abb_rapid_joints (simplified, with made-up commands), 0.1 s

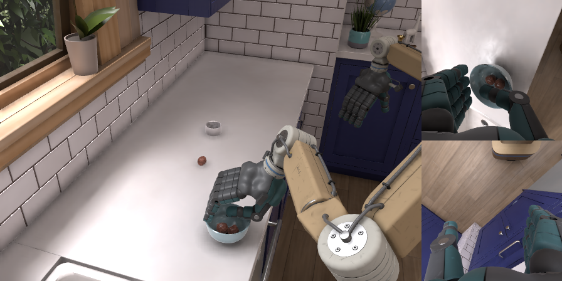R joints 51 12 50 14 -99 -84, 662 -241 47, 0 0 -100, 0 100 0, 156, tips 0 -96 181, 43 93 184, 14 93 184, -14 93 184, -43 93 184. L joints -17 60 124 29 -86 78, 359 540 69, 28 39 -88, -52 -70 -48, 25, tips 0 -13 165, 43 -63 184, 14 -63 184, -14 -63 184, -43 -63 184. Torso joints 661. Camera -305 955 787, 75 -39 -53, -45 -89 1
T_ROB_R: MoveAbsJ [51.1,12.5,49.5,14.3,-99.0,-83.9], v10, fine, tool0;
T_ROB_R: g_MoveTo 156.4;
T_ROB_R: Set_thumb [0.0,-95.8,180.6];
T_ROB_R: Set_index [42.7,92.9,183.7];
T_ROB_R: Set_middle [14.2,92.9,183.7];
T_ROB_R: Set_ring [-14.2,92.9,183.7];
T_ROB_R: Set_little [-42.7,92.9,183.7];
T_ROB_L: MoveAbsJ [-16.7,59.7,124.3,28.6,-86.1,78.1], v10, fine, tool0;
T_ROB_L: g_MoveTo 24.7;
T_ROB_L: Set_thumb [0.0,-12.6,164.6];
T_ROB_L: Set_index [42.7,-63.1,183.7];
T_ROB_L: Set_middle [14.2,-63.1,183.7];
T_ROB_L: Set_ring [-14.2,-63.1,183.7];
T_ROB_L: Set_little [-42.7,-63.1,183.7];
Set_torso [661.2];

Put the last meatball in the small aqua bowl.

T_ROB_L: g_MoveTo 29.8;
T_ROB_L: Set_thumb [0.0,-13.0,164.5];
T_ROB_L: Set_index [42.7,-69.2,183.8];
T_ROB_L: Set_middle [14.2,-69.2,183.8];
T_ROB_L: Set_ring [-14.2,-69.2,183.8];
T_ROB_L: Set_little [-42.7,-69.2,183.8];
